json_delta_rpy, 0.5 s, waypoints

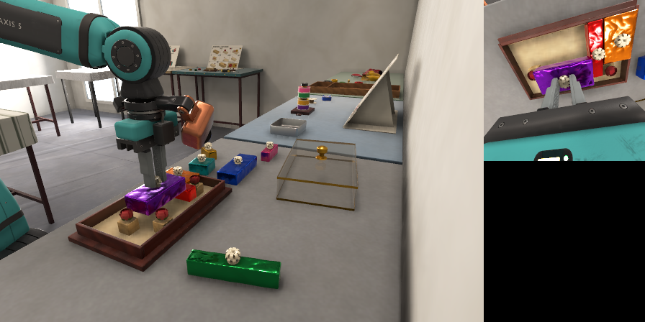R 398 140 892, -1 0 -100, -7 100 0, 21. Camera 807 -220 1137, -47 79 -38, 86 51 -1

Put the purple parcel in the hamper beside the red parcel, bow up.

{"arm": {"position": {"x": 0.0, "y": 3.1, "z": -15.6}, "rotation": {"roll": 0.0, "pitch": -0.1, "yaw": 0.0}, "grip": 0.00}}
